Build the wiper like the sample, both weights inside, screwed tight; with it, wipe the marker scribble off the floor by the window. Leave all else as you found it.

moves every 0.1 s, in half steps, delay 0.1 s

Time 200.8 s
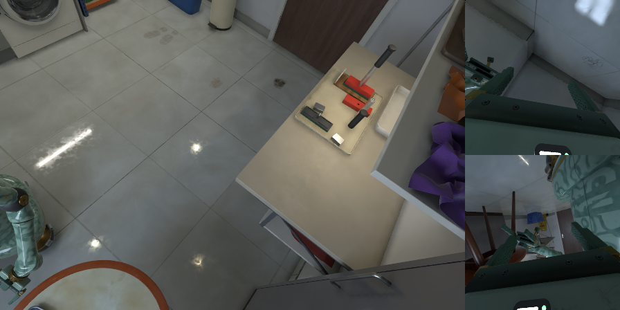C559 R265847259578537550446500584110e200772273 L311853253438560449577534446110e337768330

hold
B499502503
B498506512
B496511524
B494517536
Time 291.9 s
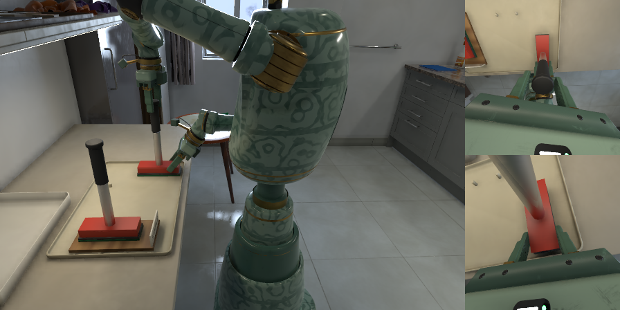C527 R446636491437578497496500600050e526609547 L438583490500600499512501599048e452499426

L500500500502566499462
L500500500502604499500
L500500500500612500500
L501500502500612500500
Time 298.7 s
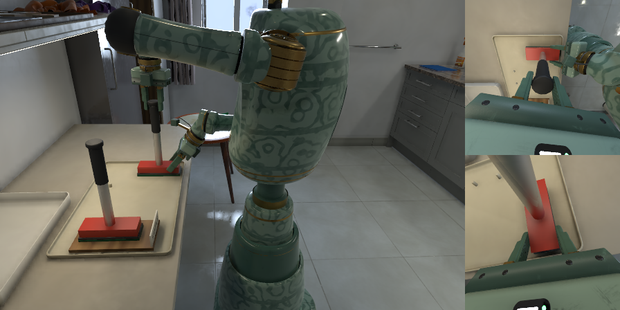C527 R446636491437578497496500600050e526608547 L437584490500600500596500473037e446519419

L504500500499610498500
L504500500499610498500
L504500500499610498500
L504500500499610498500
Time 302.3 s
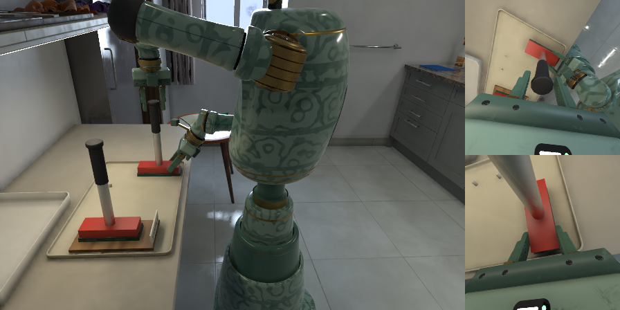C527 R446636491438578497496500600050e526609547 L437584490500600499592500539048e448510421

L500498500502390499500
L500498500500390500500
L500498500500390500500
L500500500500404500460
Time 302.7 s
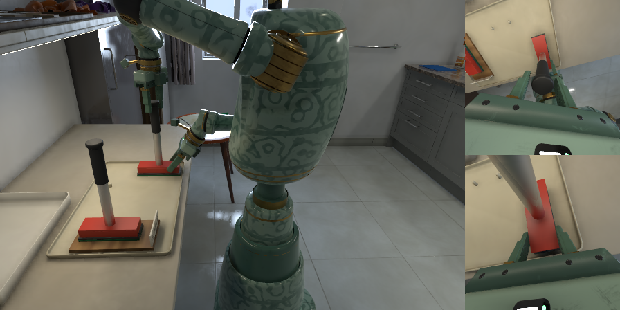C527 R446636491438578497496500600050e526609547 L437584490500600500533500594048e451502425

L500500500500482500460
L500500500500566500462
L500500500500606500500
L502500499500612500500
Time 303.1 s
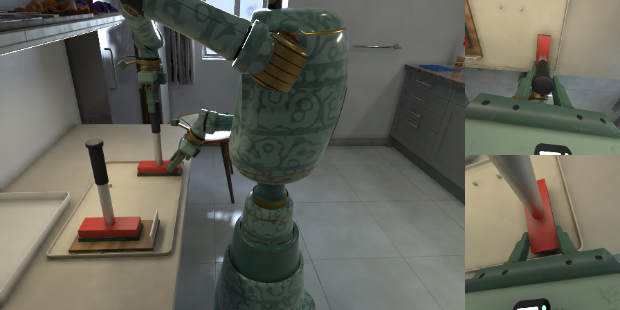C527 R446636491438578497496500600050e526609547 L437584490500600499517501598037e452500425

L503500501499612498500
L501498502499610498500
L503498501499610498500
L503498501502610499500
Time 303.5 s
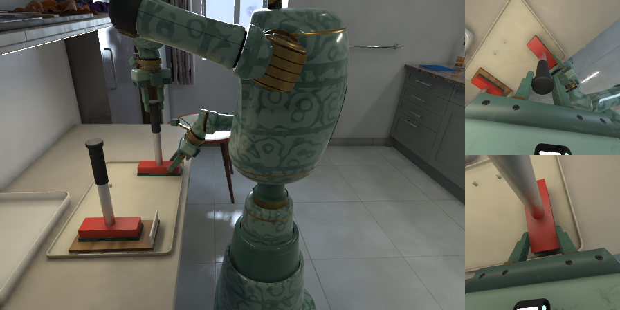C527 R446636491438578497496501600050e526609547 L437584490500600499585501553037e448510422

L503498501502610499500
L503498501499612498500
L503498501499612498500
L503498501499610498500
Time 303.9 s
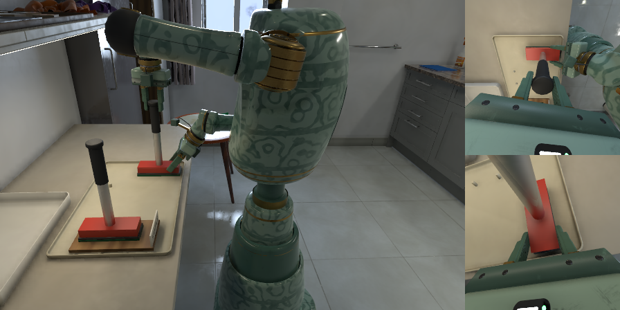C527 R446636491437578497496500600050e526609547 L437584490499600499596500473037e446519419

L504498500499610498500
L504498500499610498500
L504498500499610498500
L504498500499612498500
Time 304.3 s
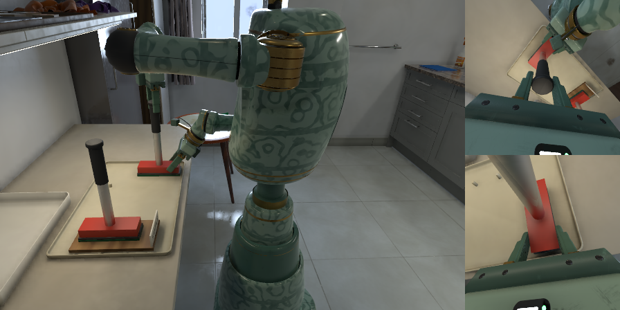C527 R446636491437578497496500600050e526609547 L437584490499600500545500411037e445528418

L504498500499612498500
L504498500499610498500
L503498501499610498500
L502498499499612498500
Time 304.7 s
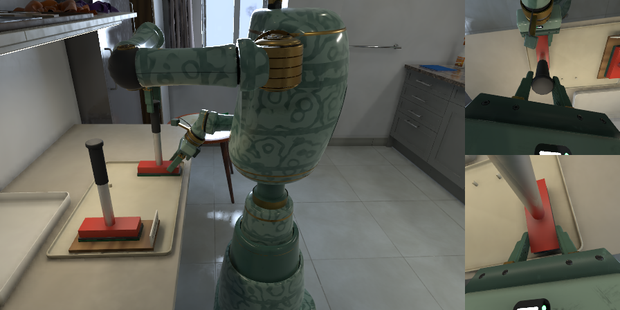C527 R446636491437578497496500600050e526609547 L437584490500600500464500407037e445537419

L504498499500612500500
L504498500500614500500
L503498501500616500500e510542513
L501500502500614500500
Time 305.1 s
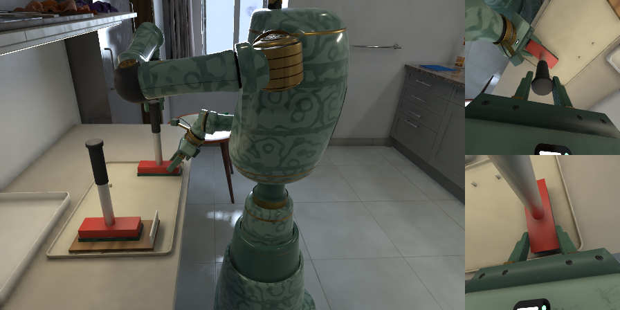C527 R446636491438578498497500600050e526609546 L437584490500600500407500463037e446544420

L503500501500614500500
L504500500498606501500
L504500500500568500500
L503500503499528498500
